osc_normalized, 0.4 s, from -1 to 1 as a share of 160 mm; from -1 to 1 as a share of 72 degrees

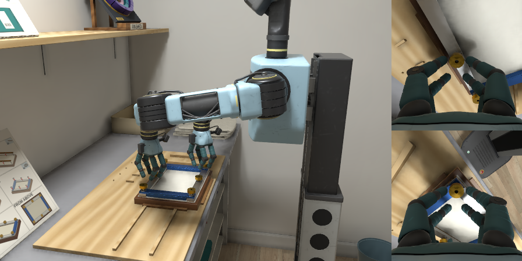R 302 -106 893, 0 1 -100, -75 66 0, 32, tips 19 -24 131, 19 24 131, -19 17 129, -19 -18 129. L 459 11 887, 0 0 -100, -89 46 0, 31, tips 19 23 131, 19 -24 132, -19 -19 130, -19 20 130. Base. Camera 56 1143 1403, 20 -94 -29, -98 -21 0

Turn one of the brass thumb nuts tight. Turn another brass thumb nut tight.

[-0.099, 0.011, 0.002, -0.002, -0.003, 0.716, 0.45, 0.000, 0.000, 0.000, 0.000, 0.000, 0.000, 0.000, 0.013, 0.002, 0.000, -0.007, 0.003, -0.094, -0.009, -0.003, 0.001, 0.000, 0.674, 0.44, 0.000, 0.000, 0.000, 0.000, 0.000, 0.000, 0.000, -0.006, 0.001, 0.000, 0.006, 0.002, 0.000, 0.000, 0.000]
